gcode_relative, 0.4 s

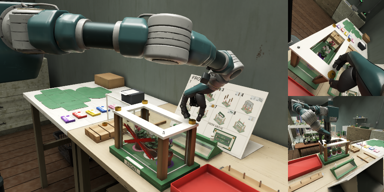R 535 -306 224, 0 0 -100, -13 99 0, 32, tips 15 23 124, 23 70 125, 6 70 125, -10 40 66, -21 39 59. Base. Camera -129 -849 565, 60 74 -30, 78 -63 1

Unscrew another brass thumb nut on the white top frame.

G91 G1 X0.1 Y0.2 Z-10.3 A-0.1 B-0.3 C0.5 S21.8
M100 (thumb) 0.6 3.5 -0.5
M100 (index) 0.0 -4.6 0.2
M100 (middle) 0.0 -4.9 -0.2
M100 (ring) 0.0 0.1 1.1
M100 (little) -0.3 0.1 0.9
